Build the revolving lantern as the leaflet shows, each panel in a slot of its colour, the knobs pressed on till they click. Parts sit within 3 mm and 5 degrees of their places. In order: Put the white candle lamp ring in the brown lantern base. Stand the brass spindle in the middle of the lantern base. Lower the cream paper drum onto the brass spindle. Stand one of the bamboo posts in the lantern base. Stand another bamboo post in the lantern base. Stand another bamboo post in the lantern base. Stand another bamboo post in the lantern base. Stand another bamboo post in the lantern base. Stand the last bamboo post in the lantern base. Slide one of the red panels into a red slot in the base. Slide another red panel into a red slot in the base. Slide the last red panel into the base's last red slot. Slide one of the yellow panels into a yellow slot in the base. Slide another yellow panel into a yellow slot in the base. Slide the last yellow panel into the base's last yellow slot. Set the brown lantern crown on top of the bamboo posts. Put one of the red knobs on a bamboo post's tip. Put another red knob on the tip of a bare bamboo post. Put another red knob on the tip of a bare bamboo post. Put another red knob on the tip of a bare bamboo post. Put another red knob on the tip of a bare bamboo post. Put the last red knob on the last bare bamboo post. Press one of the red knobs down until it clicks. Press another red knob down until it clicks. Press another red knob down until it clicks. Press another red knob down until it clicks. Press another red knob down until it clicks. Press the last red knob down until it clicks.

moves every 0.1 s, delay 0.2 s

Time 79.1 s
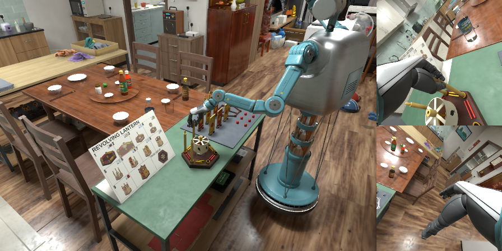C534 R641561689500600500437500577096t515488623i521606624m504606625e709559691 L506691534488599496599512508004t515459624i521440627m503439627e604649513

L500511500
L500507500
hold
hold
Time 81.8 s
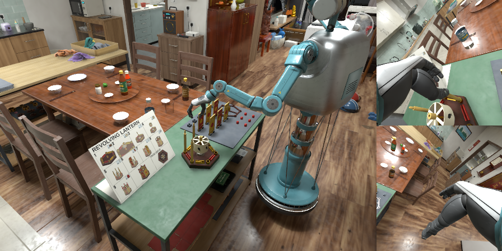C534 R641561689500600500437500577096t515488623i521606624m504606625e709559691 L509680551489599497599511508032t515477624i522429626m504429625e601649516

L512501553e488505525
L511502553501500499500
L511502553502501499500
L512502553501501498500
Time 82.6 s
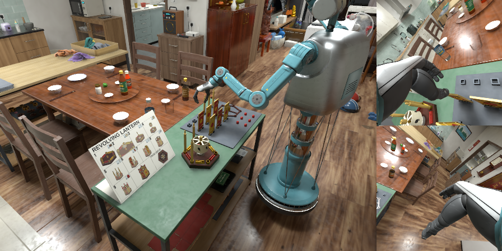C534 R641561689500600500437500577096t515488623i521606624m504606625e709559691 L518681594493600498599507508032t515477624i522429626m504429625e593655544

L511503553
L511504552501500499500
L512506551501500499500
L511508547501500499500
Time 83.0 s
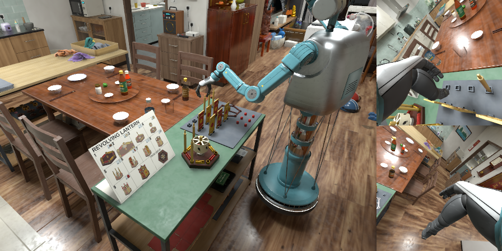C534 R641561689500600500437500577096t515488623i521606624m504606625e709559691 L522682617495600499600505508032t515477624i522429626m504429625e592654562

L508511535
L504512521
L502508509
hold
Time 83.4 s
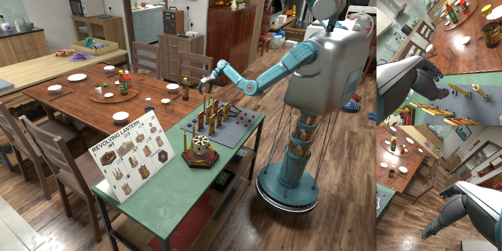C534 R641561689500600500437500577096t515488623i521606624m504606625e709559691 L525687632496600499600504509032t515477624i522429626m504429625e593652575

L500500500
hold
hold
L500508500500501499500t500499500i499501500
L500516500t501495499i499504499m500502499
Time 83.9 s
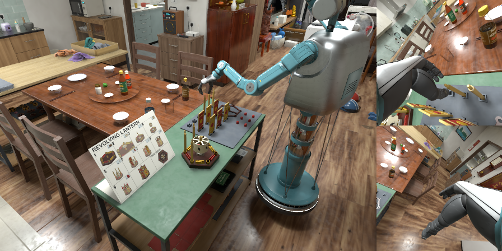C534 R641561689500600500437500577096t515488623i521606624m504606625e709559691 L525687633496600500600504508032t515477624i522429626m504429625e594652575

L500520501t500498500i500503500m500502500
L499520500t500498500m500501500
L499518500t500495499i500503499m500502500
L500515500t500499500i500501500m500501500
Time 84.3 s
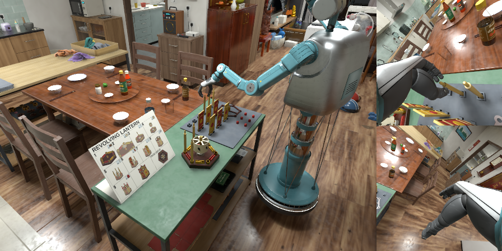C534 R641561689500600500437500577096t515488623i521606624m504606625e709559691 L525695633497600499600503508027t515474624i521432625m504431625e595653576

L500508500t500496499i500503499m500502499
Lt500501500i500499500m501500500
L500500500t500502501m500500501
Lt500503501i500498501m500500501
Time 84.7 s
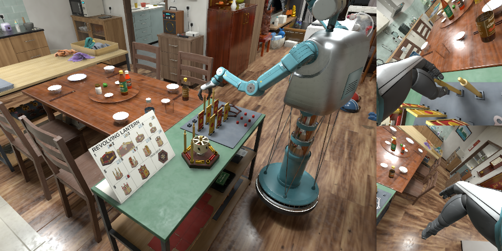C534 R641561689500600500437500577096t515488623i521606624m504606625e709559691 L525699633497600500600503508025t515473624i521433625m504432626e595653576

Lt500496501i500503501m499503501
Lt500496501i501503501
Lt500496500i501503500m500503500
Lt500494500i500503500m500504500
Lt501493499i500503500
Lt501493499i500503500m500504500
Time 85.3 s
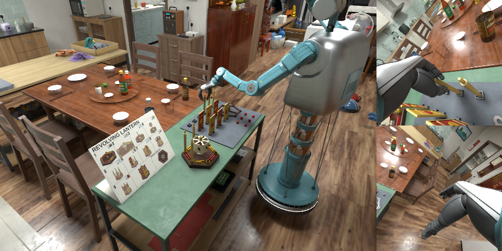C534 R641561689500600500437500577096t515488623i521606624m504606625e709559691 L525699633497600500600503508016t515468625i522437626m504436626e595653576

Lt501493499i500503500m500504499
Li500503500m500505499
Lt500493499i500503500m501505499
Lt500492498
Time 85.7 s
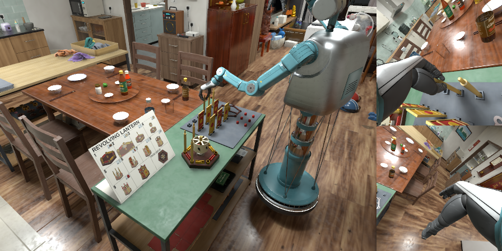C534 R641561689500600500437500577096t515488623i521606624m504606625e709559691 L525699633497600500600503508006t516461624i522440626m504440626e595653576

Lt500490497i499504499
Lt499491497m500504498
Lt498492497
L500499500t498493498
L500489500
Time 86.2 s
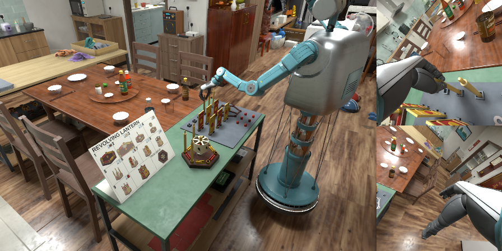C534 R641561689500600500437500577096t515488623i521606624m504606625e709559691 L525699633497600500600503508005t516460624i521440626m504440626e595653576

L500477500
L500465499e492494497
L500456497500499500500e489492497
L499450492
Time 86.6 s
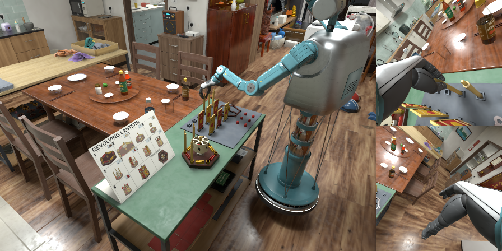C534 R641561689500600500437500577096t515488623i521606624m504606625e709559691 L525692633497600500600503508005t516460625i521440626m504440626e594652575

L499448487
L499449479500499499500
L499453471500498499500
L499461462499497500500
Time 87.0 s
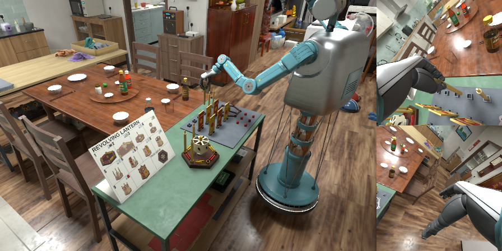C534 R641561689500600500437500577096t515488623i521606624m504606625e709559691 L525671629496600500600504509005t516460625i521440626m504440626e589649573

L498470454499496500500
L498482448499496499500
L498491444499496499500
L498497443500496500500
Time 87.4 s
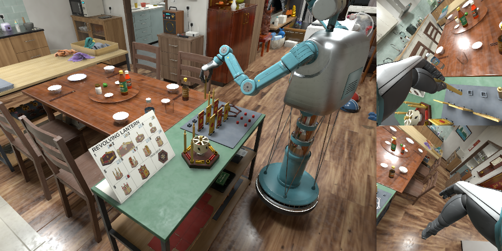C534 R641561689500600500437500577096t515488623i521606624m504606625e709559691 L525655609496600500599504514005t516460625i521440626m504440626e586648562

L498500443500495500500
L498502444499495500500
L498502444499496499500e509503460
L498502444500496499500
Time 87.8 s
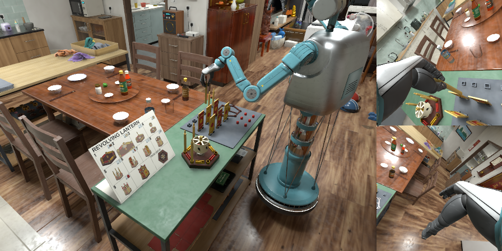C534 R641561689500600500437500577096t515488623i521606624m504606625e709559691 L525655588496600500598504519005t516460625i521440626m504440626e589651546

L498501443499496500500
L499502444499496500500
L499502444499496500500
L498502444500495500500
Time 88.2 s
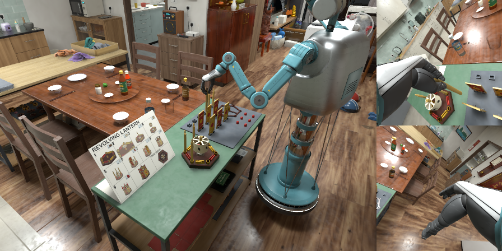C534 R641561689500600500437500577096t515488623i521606624m504606625e709559691 L525655564497600499597503525005t516460625i521440626m504440626e595653531

L498502444500495500500
L498502444499496500500
L499502444499496500500
L499504444499495500500
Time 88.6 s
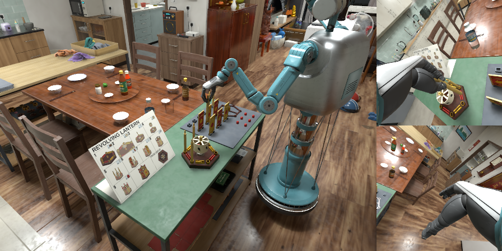C534 R641561689500600500437500577096t515488623i521606624m504606625e709559691 L525656537497600500595503531005t516460625i521440626m504440626e602653521

L498506444499496500500
L498512446499496500500
L499520449500496500500
L499530455500496500500
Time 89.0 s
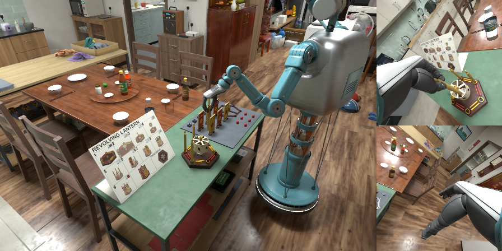C534 R641561689500600500437500577096t515488623i521606624m504606625e709559691 L525658516497600499593503536005t516460625i521440626m504440626e608653515

L499539462499497500500
L499546473e518508499
L499549483499499501500e516509502
L500541492
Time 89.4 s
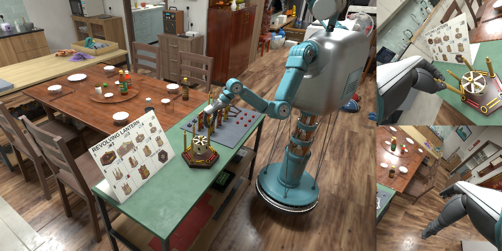C534 R641561689500600500437500577096t515488623i521606624m504606625e709559691 L525675496497600499591503541005t516460625i521440626m504440626e614655514

L500529498
L500515501500500500500
hold
hold
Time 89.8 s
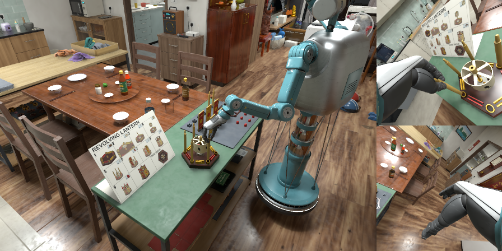C534 R641561689500600500437500577096t515488623i521606624m504606625e709559691 L525687494497600499591504541005t515460625i521440626m504440626e618658516

L500500500
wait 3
L501501501
L501502502500500501500
L501503502
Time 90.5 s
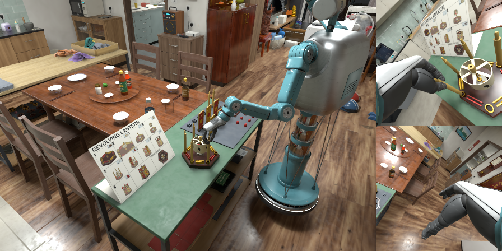C534 R641561689500600500437500577096t515488623i521606624m504606625e709559691 L525688494497600499591503541005t515460625i521440626m504440626e618658516

L500503501
L500504500
L500505500
L500506500
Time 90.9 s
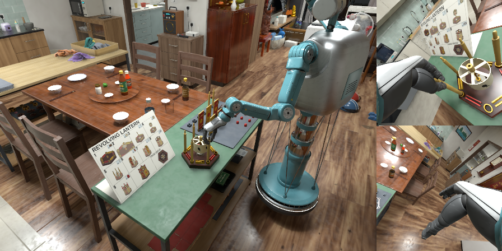C534 R641561689500600500437500577096t515488623i521606624m504606625e709559691 L525689495496600499591504541005t515460625i521440626m504440626e619659516

L500507500
L500509500
L500511500
L500508500
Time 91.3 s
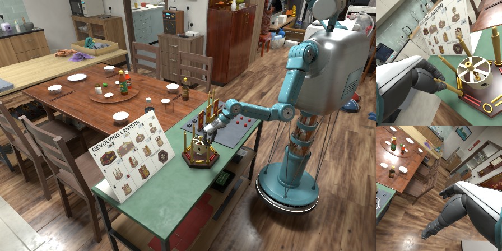C534 R641561689500600500437500577096t515488623i521606624m504606625e709559691 L525692495496600499591504541005t515460625i521440626m504440626e619659517

hold
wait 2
Lt499499499i500502499m500502499
L501501500t500501500i500501500m500501500
Li500499500m500499500
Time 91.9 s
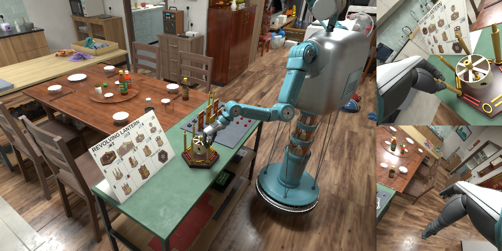C534 R641561689500600500437500577096t515488623i521606624m504606625e709559691 L525694495496600499591505541005t515461625i521441626m504440626e619660517

L500500500t500501500i500498500m500498500
Lt500501500i500497500m500497500
Lt500502500i500496500m500497500
Lt500510500i500493500m500493500
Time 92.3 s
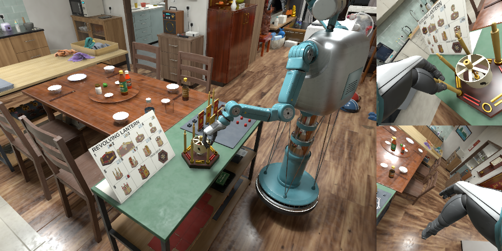C534 R641561689500600500437500577096t515488623i521606624m504606625e709559691 L525694495496600499591504541009t515463625i522439626m504438626e619660517

Lt500514499i500490499m500489499
L500500500i500494499m500493499
Lt500506500m501498500
Lm501501500
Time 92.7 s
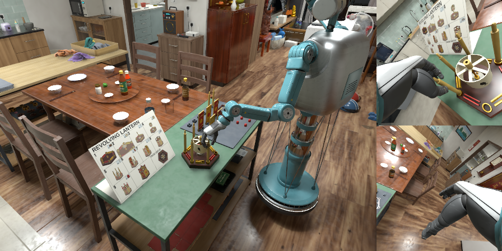C534 R641561689500600500437500577096t515488623i521606624m504606625e709559691 L525694495496600499591504541031t515474624i522430625m504428625e619660517

hold
hold
hold
L500487500
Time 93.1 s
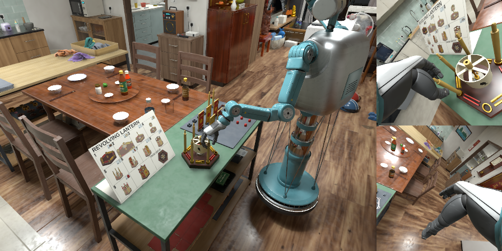C534 R641561689500600500437500577096t515488623i521606624m504606625e709559691 L525694495496600499591504541032t515477625i522429625m504429625e619660517

L500473502
L501468512500501500500
L502471525
L503480540500502500500
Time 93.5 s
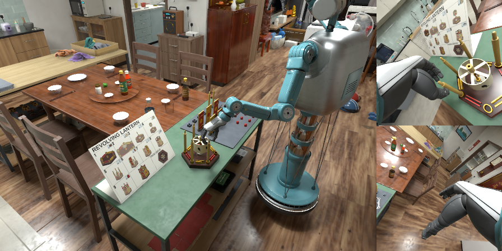C534 R641561689500600500437500577096t515488623i521606624m504606625e709559691 L525685497496600499591504541032t515477625i522429625m504429625e618659516

L504490550500504500500
L505497555500504499500
L505499555500504499500
L505500555500504500500
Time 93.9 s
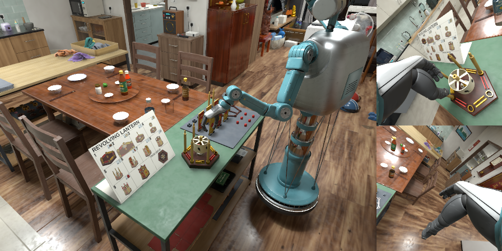C534 R641561689500600500437500577096t515488623i521606624m504606625e709559691 L526680516496600498593504537032t515477625i522429625m504429625e617661522

L505501556500504500500
L505502556501503500500
L505502555501503499500
L505501555500504499500
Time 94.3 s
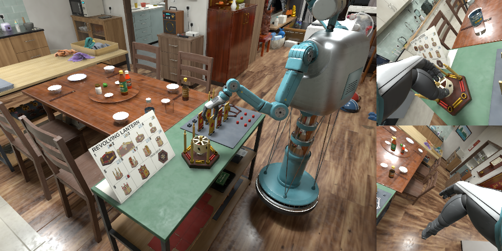C534 R641561689500600500437500577096t515488623i521606624m504606625e709559691 L528680543496600499595504532032t515477625i522429625m504429625e616665531

L504501555500504500500
L505502556501504500500e493502524
L505502556501504500500
L505501555500504500500
